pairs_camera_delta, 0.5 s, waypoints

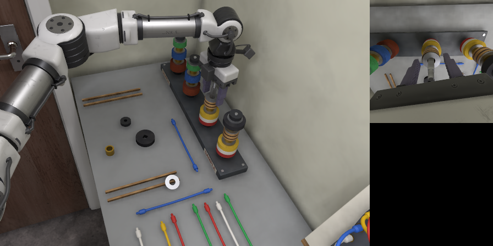R 80 -81 902, -7 67 74, 55 65 -53, 54. Base. Camera 1555, 8 -67 -74

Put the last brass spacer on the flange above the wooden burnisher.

position x=-54 y=-14 z=-50 rotation rx=+1.2 ry=+2.0 rz=-1.3 grip=-11 | base forward=+0 left=+0 turn_left=+0.0
